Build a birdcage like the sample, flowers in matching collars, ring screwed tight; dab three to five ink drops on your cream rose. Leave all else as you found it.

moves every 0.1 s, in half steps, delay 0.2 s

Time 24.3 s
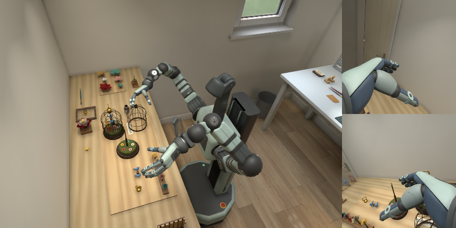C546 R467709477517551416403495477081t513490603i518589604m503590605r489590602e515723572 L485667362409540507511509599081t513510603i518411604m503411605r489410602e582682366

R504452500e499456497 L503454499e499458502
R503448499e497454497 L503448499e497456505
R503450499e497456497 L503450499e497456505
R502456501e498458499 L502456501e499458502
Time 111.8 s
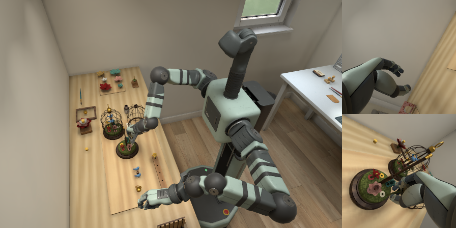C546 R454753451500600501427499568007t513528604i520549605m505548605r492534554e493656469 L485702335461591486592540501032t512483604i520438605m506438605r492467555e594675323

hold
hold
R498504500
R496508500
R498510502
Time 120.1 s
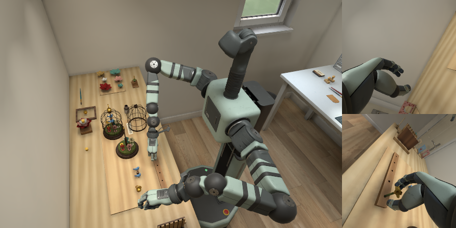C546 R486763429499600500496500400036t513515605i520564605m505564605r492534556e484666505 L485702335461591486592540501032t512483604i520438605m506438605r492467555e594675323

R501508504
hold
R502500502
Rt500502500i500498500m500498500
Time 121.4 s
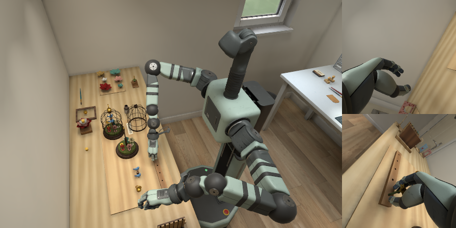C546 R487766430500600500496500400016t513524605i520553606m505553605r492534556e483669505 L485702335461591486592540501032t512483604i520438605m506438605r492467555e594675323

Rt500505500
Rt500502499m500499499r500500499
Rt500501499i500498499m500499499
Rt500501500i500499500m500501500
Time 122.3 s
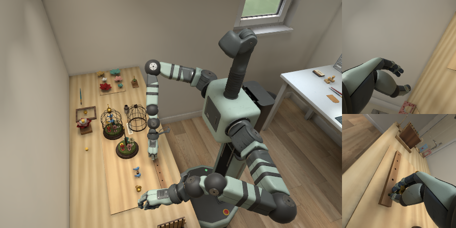C546 R487766430500600500496500400004t513531604i520546605m505548605r492534555e483669505 L485702335461591486592540501032t512483604i520438605m506438605r492467555e594675323

R501494504m500499500
R503492506
R503488506i500501500m500501500r500500501
R503484506m500501500
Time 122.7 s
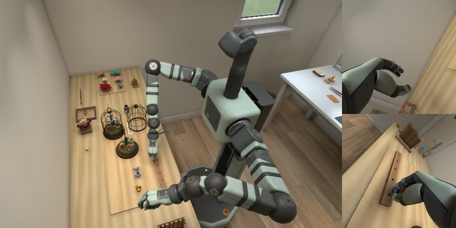C546 R487766430500600500496500400002t513531604i520546605m505547605r492534554e484669506 L485702335461591486592540501032t512483604i520438605m506438605r492467555e594675323

R503480504
R504474502
R502468502m500499500
R502470502
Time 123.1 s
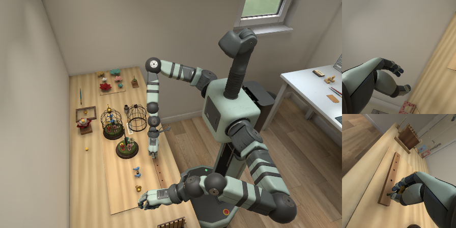C546 R487763431500600500496500400003t513531605i520547605m505547605r492534555e484666507 L485702335461591486592540501032t512483604i520438605m506438605r492467555e594675323

R500478502
hold
R502496502
hold
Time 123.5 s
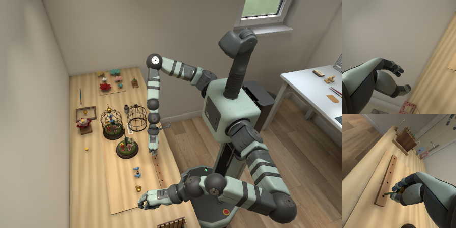C546 R487757431500600500496500400003t513531605i520547605m505547605r492534555e486662508 L485702335461591486592540501032t512483604i520438605m506438605r492467555e594675323

hold
R478480499
R452462498
R429458501
R419464504
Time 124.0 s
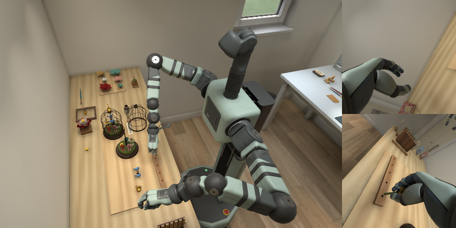C546 R485755431500600500496500400003t513531605i520547605m505547605r492534555e486661509 L485702335461591486592540501032t512483604i520438605m506438605r492467555e594675323

R415466506
R415464506
R415464506e497504492
R415464506500498502500
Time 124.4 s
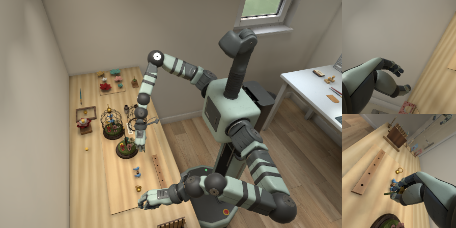C546 R468747431500600500496500400003t513531605i520547605m505547605r492534555e487657509 L485702335461591486592540501032t512483604i520438605m506438605r492467555e594675323

R418468508
R422472512
R431486522
R443502533
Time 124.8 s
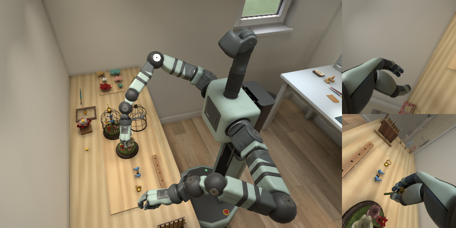C546 R450740431500600500497500400003t513531605i520547605m505547605r492534555e487658506 L485702335461591486592540501032t512483604i520438605m506438605r492467555e594675323

R460522549
R470536563500500500500
R482548566
R489550559
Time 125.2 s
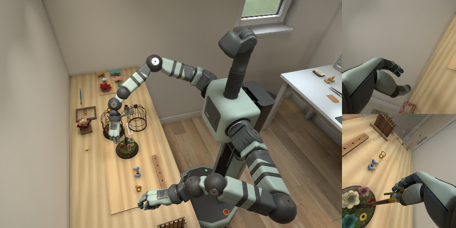C546 R437740438500600500497500400003t513531605i520547605m505547605r492534555e485662505 L485702335461591486592540501032t512483604i520438605m506438605r492467555e594675323

R499546540
R506540519
R509528505
R508516501
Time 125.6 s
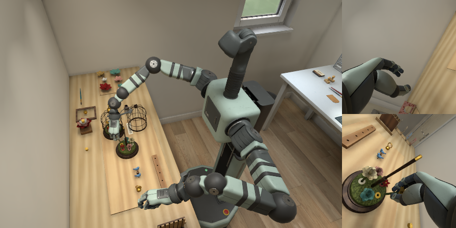C546 R434750450500600500497500400003t513531605i520547605m505547605r492534555e484668510 L485702335461591485592540500032t512483604i520438605m506438605r492467555e594675323

hold
hold
hold
hold
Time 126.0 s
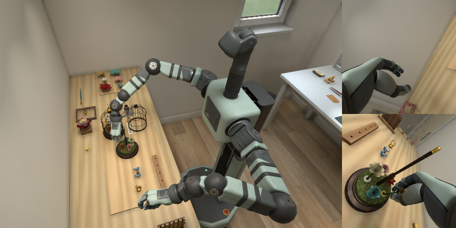C546 R435755450500600500497500400003t513531605i520547605m505547605r492534555e484670510 L485702335461591486592540501032t512483604i520438605m506438605r492467555e594675323

R500500498
R500500496
R499500496
R499500496
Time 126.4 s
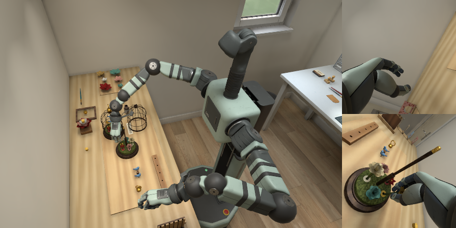C546 R434755450500600500497500400003t513531605i520547605m505547605r492534555e484670509 L485702335461591486592540501032t512483604i520438605m506438605r492467555e594675323

hold
hold
hold
R503498504
R505500507
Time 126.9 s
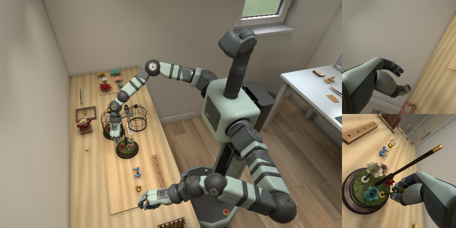C546 R434755449500600500497500400003t513531605i520547605m505547605r492534555e483671508 L485702335461591486592540501032t512483604i520438605m506438605r492467555e594675323

R505502505
R502504500
R500506498
R500506498
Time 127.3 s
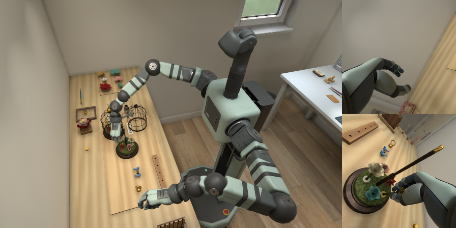C546 R434755449500600500497500400003t513531605i520547605m505547605r492534555e484671509 L485702335461591486592540501032t512483604i520438605m506438605r492467555e594675323

R502506500
R502504502
Rt499501500
hold
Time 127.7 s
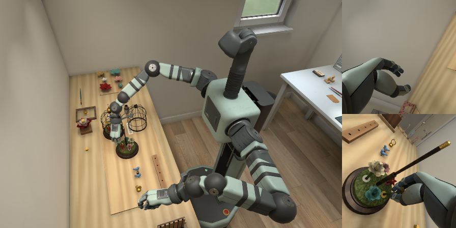C546 R434757449500600500497500400003t513531605i520547605m505547605r492534555e483672508 L485702335461591486592540501032t512483604i520438605m506438605r492467555e594675323

hold
hold
R504500502
hold
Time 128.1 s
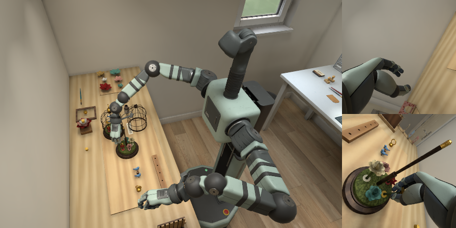C546 R434757449500600500497500400003t512531605i520547605m505547605r492534555e483672508 L485702335461591486592540501032t512483604i520438605m506438605r492467555e594675323

R505500505
R507500505
R509502505
R509504505
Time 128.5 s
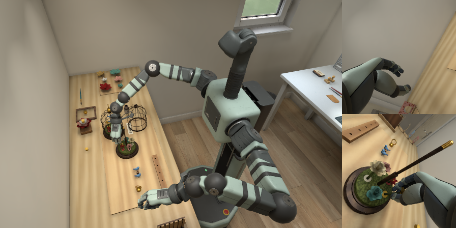C546 R435758449500600500497500400002t512532605i520547605m505547605r492534555e483672508 L485702335461591486592540501032t512483604i520438605m506438605r492467555e594675323

R509506505
R507506505
R507506505
R506506503
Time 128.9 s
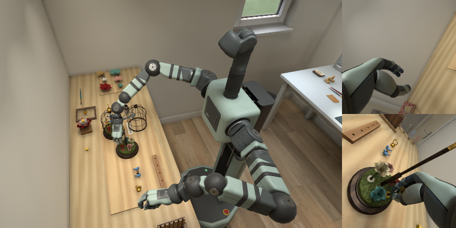C546 R436759450500600500497500400002t512532605i520547605m505547605r492534555e483672509 L485702335461591486592540501032t512483604i520438605m506438605r492467555e594675323

hold
hold
Rt501500500
hold
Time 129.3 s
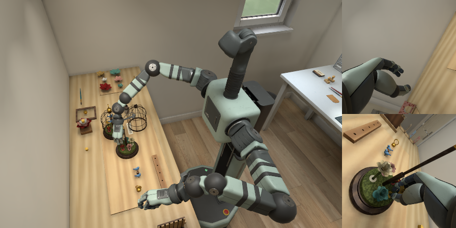C546 R437760450500600500497500400002t512532605i520547605m505547605r492534555e483672510 L485702335461591486592540501032t512483604i520438605m506438605r492467555e594675323

Rt501498500i500501500m500502500
Rt500495500i500505500m500506500
Rt500492500i501510500m500511500
Rt499492500i501513500
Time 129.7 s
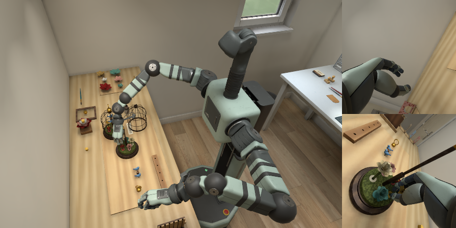C546 R437760450500600500497500400004t513531605i520547605m505548605r492534555e483672510 L485702335461591486592540501032t512483604i520438605m506438605r492467555e594675323

Ri500512500m500505500
Rt500497500i500510500m500501500
hold
R504500499t500496500i500510500m500503500
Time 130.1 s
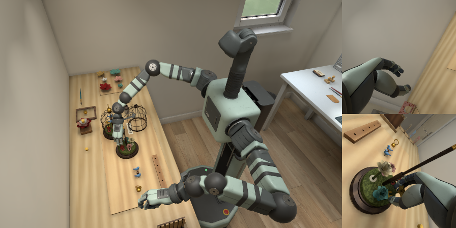C546 R437760450500600500497500400022t512523605i520556604m505557605r492534555e483672510 L485702335461591485592540500032t512483604i520438605m506438605r492467555e594675323

R504496500t500495500i500508500m500504500
R504494500i501508501
R502492500
R502492500
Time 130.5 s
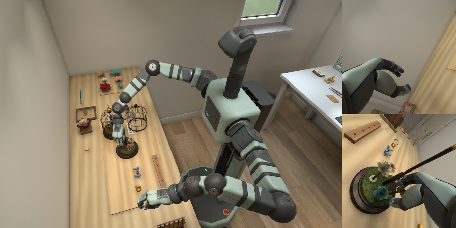C546 R437759450500600500497500400031t512519605i519564604m505560605r492534555e483672510 L485702335461591486592540500032t512483604i520438605m506438605r492467555e594675323

R502490500i501501500
R502482500i501500500
R502472500i501499500
R499458494500504500500i500497500e503484504
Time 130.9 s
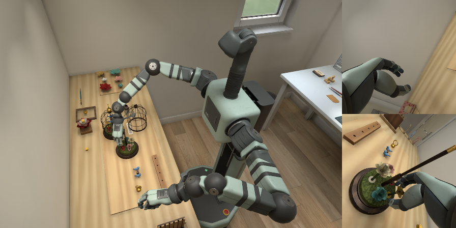C546 R437758450500600500497500400034t512517605i520566605m505561605r492534555e484671510 L485702335461591486592540501032t512483604i520438605m506438605r492467555e594675323

R490448483500514500500i499496500
R475446457500530500500
R470452434500544500500
R483466425500552502500i500499500
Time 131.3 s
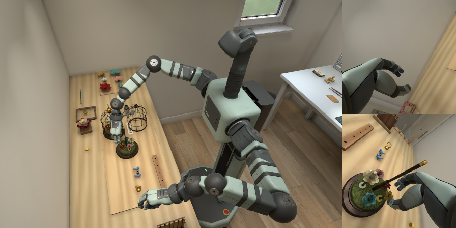C546 R435748447500600500489500401032t512517605i520563605m505561605r492534555e485667511 L485702335461591485592540500032t512483604i520438605m506438605r492467555e594675323

R507484428500554502500
R538504436500554500500
R564520441500554500500
R576530443500554502500
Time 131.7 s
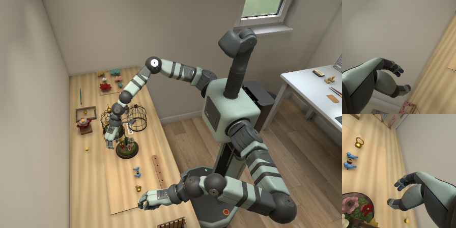C546 R433743431500600500452500412032t512517605i520562605m505561605r492534555e485663503 L485702335461591486592540501032t512483604i520438605m506438605r492467555e594675323

R580532443500554502500
R580534441498554500500
R578534443498554500500e510528401
R570538452500550500500
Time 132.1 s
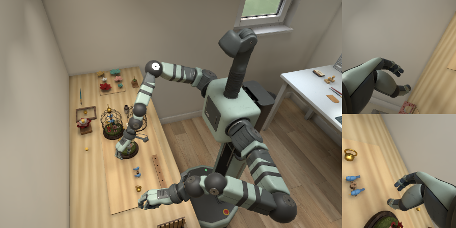C546 R450750418500600501422500438032t512517605i520562605m505561605r492534555e485662492 L485702335461591486592540501032t512483604i520438605m506438605r492467555e594675323

R557538463500544500500
R533524480500528502500
hold
hold
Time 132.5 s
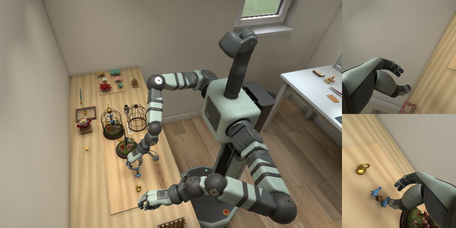C546 R463758408500600500405500468032t512517605i520562605m505561605r492534555e488668471 L485702334461591486592540501032t512483604i520438605m506438605r492467555e594675323

hold
hold
hold
hold
